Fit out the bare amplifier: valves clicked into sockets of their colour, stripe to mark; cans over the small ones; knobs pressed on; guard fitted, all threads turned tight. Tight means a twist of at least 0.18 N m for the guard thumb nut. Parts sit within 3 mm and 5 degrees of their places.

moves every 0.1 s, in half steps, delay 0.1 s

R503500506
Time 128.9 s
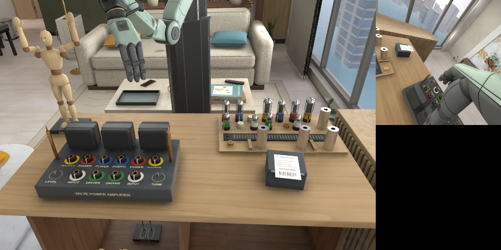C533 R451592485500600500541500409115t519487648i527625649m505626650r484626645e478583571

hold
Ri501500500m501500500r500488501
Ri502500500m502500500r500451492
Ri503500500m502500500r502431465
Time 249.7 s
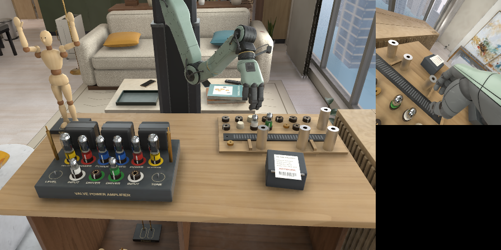C533 R560638503500600499507499400031t519531649i531581650m508581650r487548580e506635580

R576542534502484498500
R543540520502490498500
R518526507
hold
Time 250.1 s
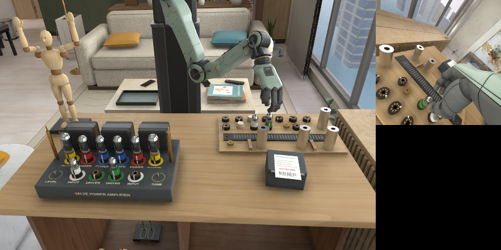C533 R577647511499600500519500402031t519531649i531581650m508581650r487548580e510635584

hold
R500500500500500500500
R500502500
R498516500
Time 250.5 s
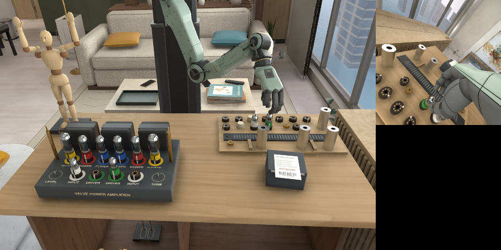C533 R578648511500600500519500402031t519531649i531581650m508581650r487548580e509636584

R498530500t500502500i500499500m500498500
R500536500t500505500i500496500m500495500
R500532500m500495500
R500524500t500505500i500496500m500495500
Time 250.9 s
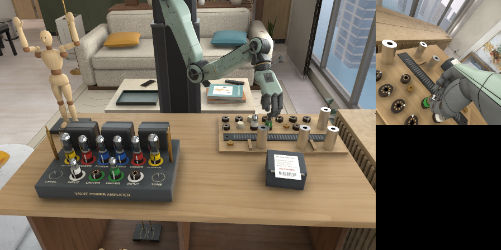C533 R578653511500600500519500402027t520533649i531579650m508579650r487548580e508637585

R500516500t500504500i500496500m500495500
Rt500499500i500496500m500499500
Ri500495500
Rt501515496i499495498m500493497r500500499
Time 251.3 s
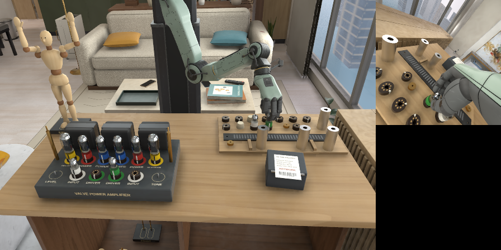C533 R578657511500600500519500402020t520535649i531575650m508575650r487548580e506637586

Rt503530490i498490496m499486494r500500496
Rt503530489i498489495
Rt503528490i498488496m499486494r500500496
R500498500r500500497
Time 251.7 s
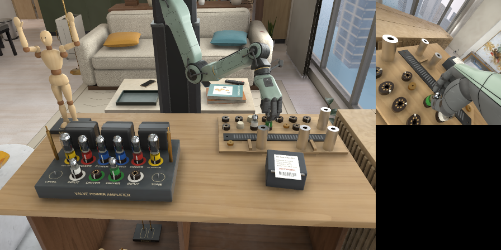C533 R578657511500600500519500402017t520538648i531574649m508574650r487548576e506637586

R500482500r500500497
R496462499r500500497
R479442488r500501497
R459432475502502502500
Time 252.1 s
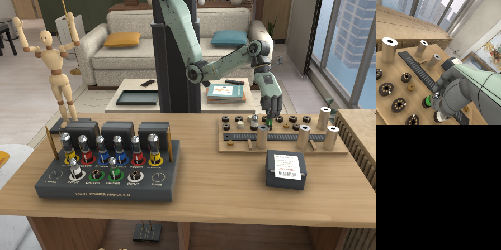C533 R578653511500600500519500402016t520539648i531574650m508574650r487549572e507637585

R432432464505504503500t503528489i497486495m500485493r500501497
R410436456505504503500t503532487i497484494m500483492
R399444450504504501500t504535485i497482494m499481492r500501498
R394452449502502502500t504537484i497481493m498480491r500502499
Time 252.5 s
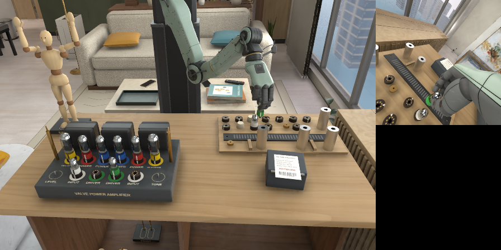C533 R564638504499600502517502401016t520539648i531574649m509574650r487550569e507635578

R394458445
R394462445
R393468443498500500500
R393472441
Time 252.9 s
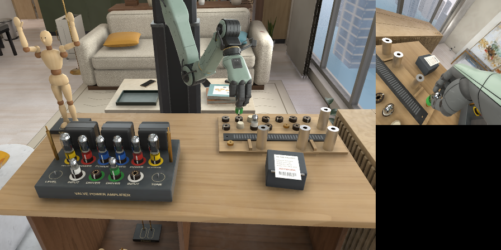C533 R540629493499600503516503401016t520539648i530574650m506573650r487552568e500633569

R391474442498500500500
R391476442498498500500
R391480442
R391480440
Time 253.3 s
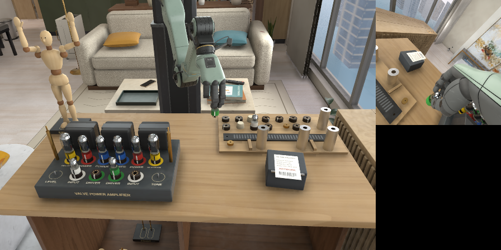C533 R516623480500600502517502402016t520539648i530574650m506573650r487552568e491631560

R391482440
R391482442498498500500
R391482442
R391484440
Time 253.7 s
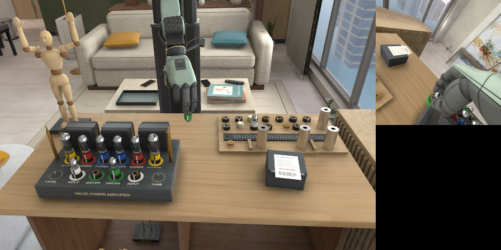C533 R492619467500600502518502402016t520539648i530574650m506573650r487552568e479626550

R391488440
R391490440496500503500t503537484r499500499
R392494437
R392502437496500501500
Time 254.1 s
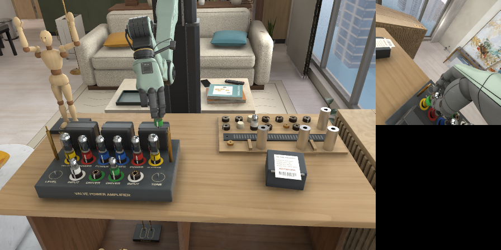C533 R467616454499600501519501402016t520539648i530574650m506573650r486552568e466619542

R393516441
R394530445
R396544449
R401554452
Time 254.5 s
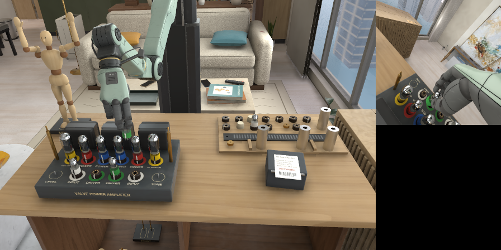C533 R443619441500600501519501402016t519539648i530574650m506573650r486552567e453611537

R408564457498500500500
R419568463
R444562474
R473550487
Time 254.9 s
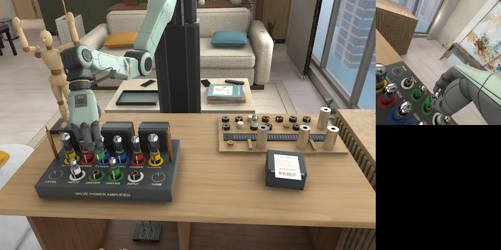C533 R422632432500600501519501402016t519539648i530574650m506573650r486552567e443604534

R495530495t502536484
hold
Rt502534486i498483494m501483492
Rt501527490i498486495m501486494
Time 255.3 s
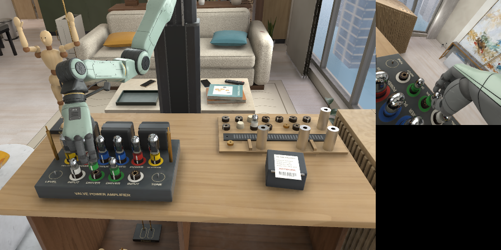C533 R419639430500600500519500402016t519539648i530574650m506573650r486552567e442603534

Rt500525491i498487495
Rm499486494
Rt501526491
R502498500
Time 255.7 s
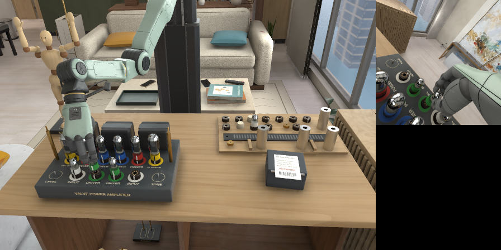C533 R419640430500600500519500402016t518538648i531573649m508574650r486552567e442604535

hold
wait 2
R500502500
R500504500498500502500
R500508500
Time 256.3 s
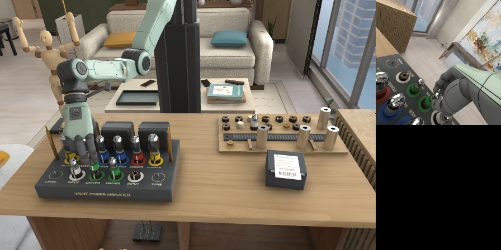C533 R419640430499600500519500402016t518538648i531573649m508574650r486552567e442604535

R502512500t503527490i498488496
R502514502
R500514502
R500508502
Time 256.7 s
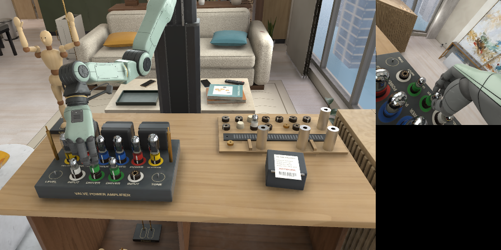C533 R419642430499600499519500402016t518538648i531573649m508574650r486552567e443605535

hold
R500500500
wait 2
R500504500
R500510498
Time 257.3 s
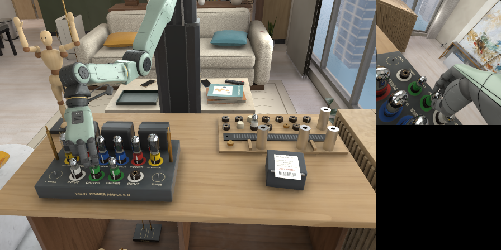C533 R419643430499600499519500402016t518538648i531573649m508574650r486552567e443605536

R502516498
R502518500
R500524502t504530489i498486495m499484493
R500530500t505534486i497484494m499482491
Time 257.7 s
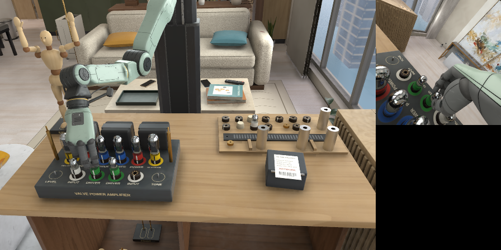C533 R419644430498600499519499402016t518538648i531573649m508574650r486552567e443605536

R502536500t505537484i497482493m499481490
R502538500t506538483i497483493m500481491
R500540500m500482492
R500542498i497484494
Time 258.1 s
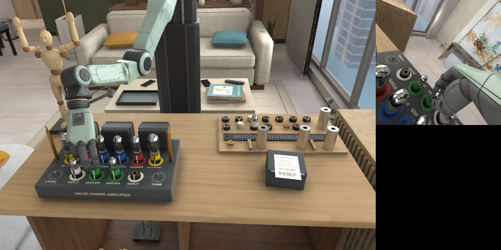C533 R419645430498600498519498402016t518538648i530573649m507573649r486552567e443605536

R502544500
R502542500
R502528500
R502514500
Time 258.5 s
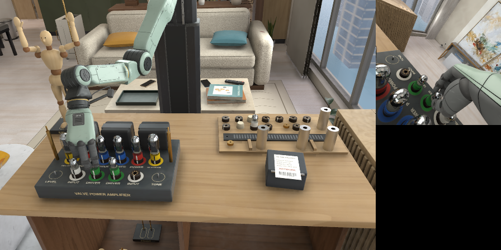C533 R419645430498600497519498402016t519538648i530573649m508573649r486552567e443606536

R502502498
R500492500
R502490500
hold
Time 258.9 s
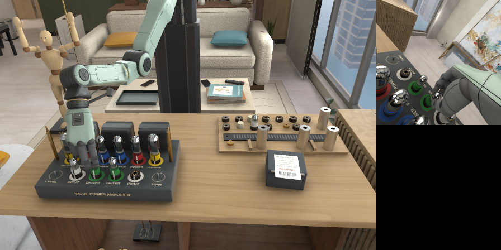C533 R419644430499600499519500402016t519538648i530573649m508573650r486552567e443606536

hold
R502494500t502520494i499491497m500490496
R502498500t500499500i500499500m500499500
Ri500501500m500501500
hold
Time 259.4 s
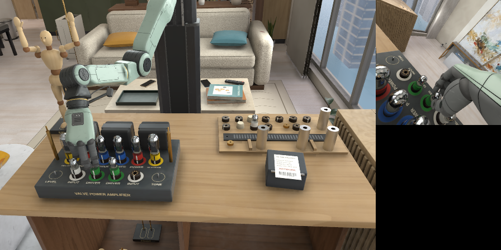C533 R419644430499600499519499402019t518536648i531574649m508574650r486552567e443606536

Rt500501500i500501500m500501500
R500500500t500500499i500501500m500501500
Rt500498499i500504500m500504499
Rt500498499
R500492500i500501500m500502500e500492500
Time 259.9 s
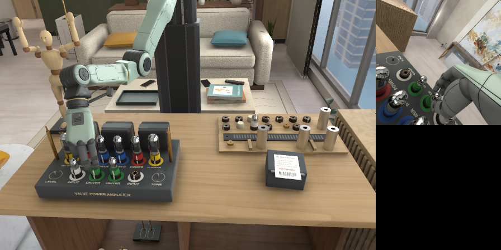C533 R419644429499600499519499402025t518534648i530577649m508578649r486552567e443605536

R500476500t501499500m500501500r500499504e500476500
R500460502t501500501i500500501r501497507e500462500
R500450502i500501500r501497508e500456498
R500448502i500502500r500498507e500456498
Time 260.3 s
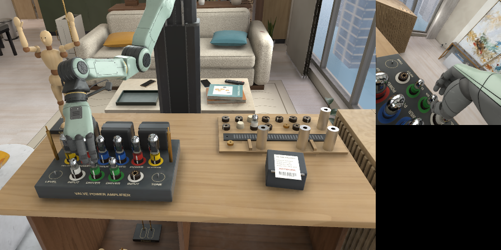C533 R419637430499600499519499402027t519532648i530578650m508579649r486549572e443601535

R500454500r500500505e500456498
R500458500r500500503e500456498
R500462500r500500502e500458500
R500468500e500460500
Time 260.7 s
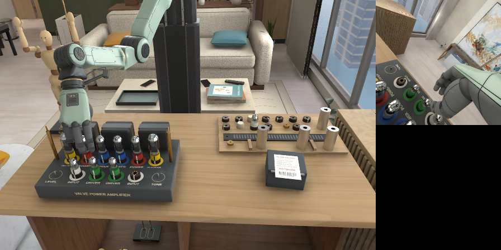C533 R419627430499600499519500402028t519533648i530579650m508579649r487548579e443591535

R500484500e500474502
hold
hold
R500500500
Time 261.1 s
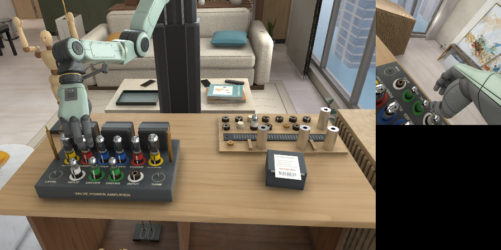C533 R419624430499600499519500402028t519533648i530579650m508579649r486548579e443585536

hold
R502498502
R518500511500502500500
R541502525500506500500t501498500i500502500m500502500
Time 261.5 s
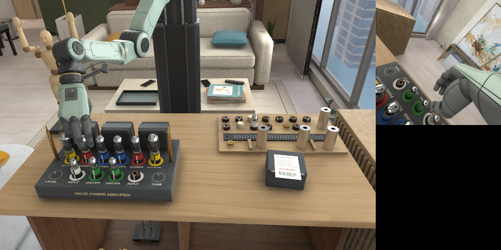C533 R420624430499600499519499402028t519533648i530579650m508579649r486548579e443585536

R566500538502508502500
R583500549502510502500t500499500
R597502557502510500500
R606504563502512500500
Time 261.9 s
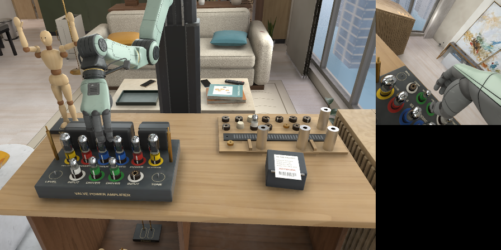C533 R435625439498600500512500401031t519531649i530581650m508581649r486548579e452596543

R611504566502512502500
R615504567502512502500
R615506567502514500500
R615508565502514500500
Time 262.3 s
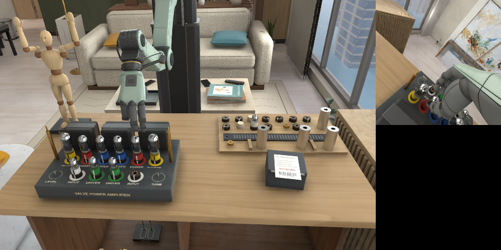C533 R459625453497600500503500400031t519531649i530581650m508581649r486548579e466609555

R615510565504512501500
R615512565504512501500
R615514565502514502500
R615514565502514502500
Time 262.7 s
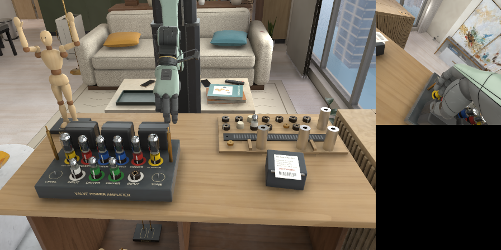C533 R484628468496600501492501400031t519531649i530581650m508581649r486548579e478616568

R615514565502512502500
R613516566505512503500
R612518564503512504500
R614520563502512502500
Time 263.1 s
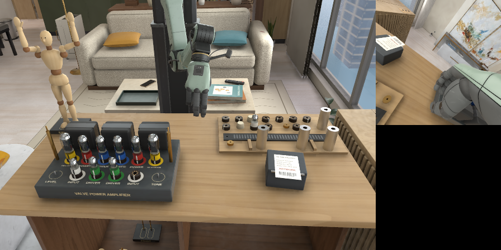C533 R509631482493600503482502402031t519531648i530581650m508581649r486548579e487619577

R612522564502510502500
R612524564503510504500
R612526564503510504500
R614530561501508504500
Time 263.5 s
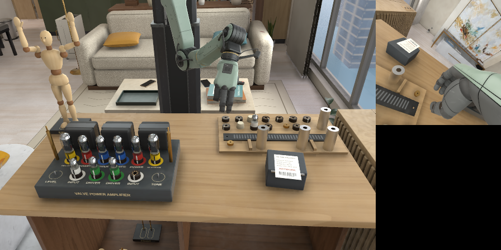C533 R534636496491599504473502404031t519531648i530581650m508581649r486548579e495619583

R609534560501506504500
R605540557501506504500
R587542548500506502500
R557544532
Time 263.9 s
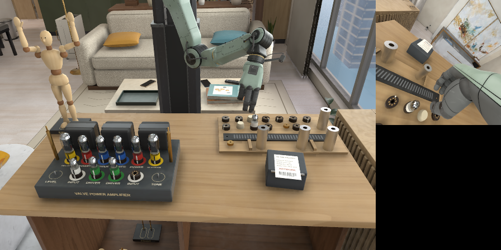C533 R558644509487599504468500405031t519531649i530581650m508581649r486548579e506617585

R529534515502500500500
R509516504
R502504502
hold
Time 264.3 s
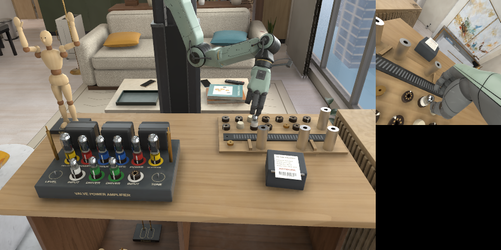C533 R564650512487599505467500406031t519531648i530581650m508581649r486548579e509616586

hold
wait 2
R498500498
hold
R498500500
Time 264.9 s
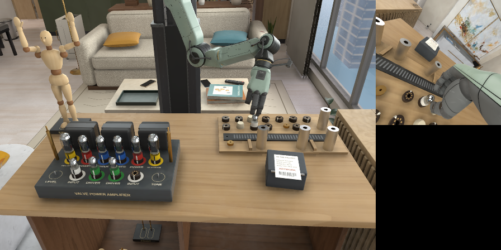C533 R564650512487599505467500405031t519531648i530581650m508581649r486548579e509616586

hold
hold
R500514500
R500530498t500502500i500499500m500499500
R500536498t500505500i500496500m500496500
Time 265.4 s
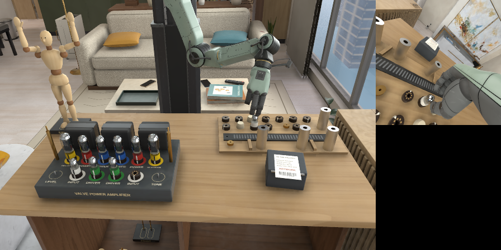C533 R563651512487599505467500405031t519531649i530581650m508581649r486548579e509616586

R500532500
R500524500t500504500i500496500m500496500
R500514500t500503500i500496500m500496500
R500506500t500503500i500496500m500496500
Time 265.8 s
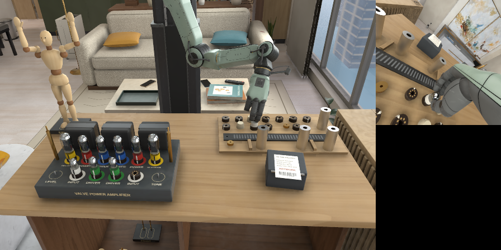C533 R563658512487599505467500406022t519536649i530577650m508577649r486548579e508617587

Rt500499500i500501500m500501500
Rt501514496i499494498m500495498r500500499
Rt503529490i498487496m499488495r500500496
Rt505538483i497481493m499482492
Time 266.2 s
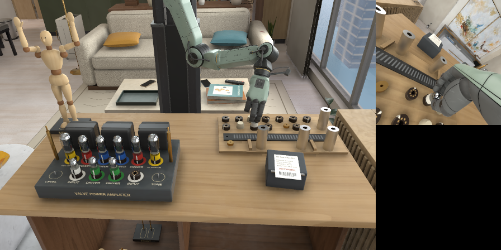C533 R563659512487599505467500405018t519538648i530575650m508575649r486548579e507617587

Rt505536484r500500496
R498498500t505536484i497480493m499482492r500500497
R498482500r500500497
R498462498t504533486i498481493m500483492r500501497
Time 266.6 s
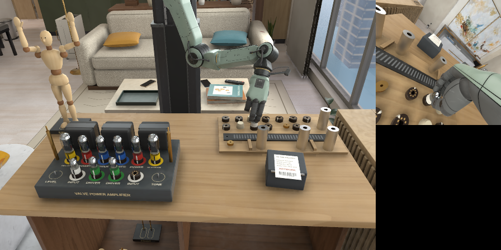C533 R563658512487599505467500405016t520540648i530575650m507575649r486548574e507617587

R482442489500496498500t503526490i498485494m500486494r500501497
R463428477502490498500t502524491i498485495m500487495r500501497
R439422461503482495500t502527490m499486494r500501497
R423422452503476495500t503530488i498483494m500484493
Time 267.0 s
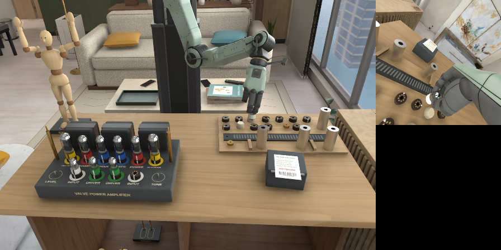C533 R558645508489599505473502404016t520540648i531575650m508575649r486550570e506617586

R414426445501474496500t504534485i497481493m499482492r500502498
R411432442501472496500t504536484i497480492m499481491
R409440438501468496500
R408446436502466498500i497480493
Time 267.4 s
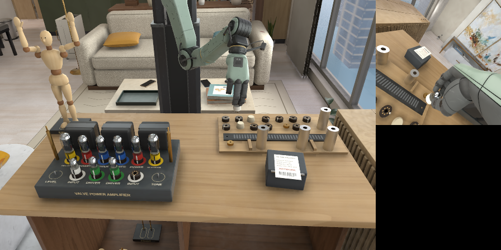C533 R539629496492600504494504400016t520540648i531575650m507575649r486552567e499618582

R408456434500466498500
R406462435500464498500
R406468435498462498500
R405472433498462498500
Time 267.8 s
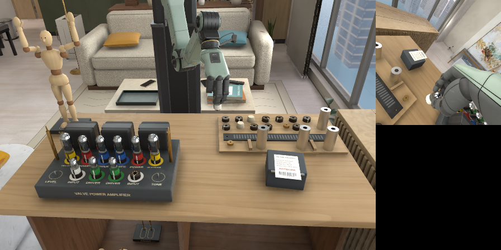C533 R518619482493600503521504402016t520540648i531575650m508575649r486552567e491616572

R403480431498462498500
R401484430498460498500
R399488430496458499500
R399490430496458501500
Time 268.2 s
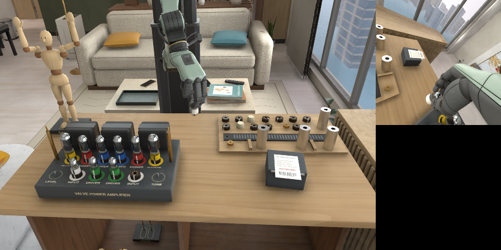C533 R497615467494600499550502413016t520540648i531575650m508575649r486552567e479611559

R401494430496460501500
R405496429496462501500
R416502433494464501500
R429508438494468501500
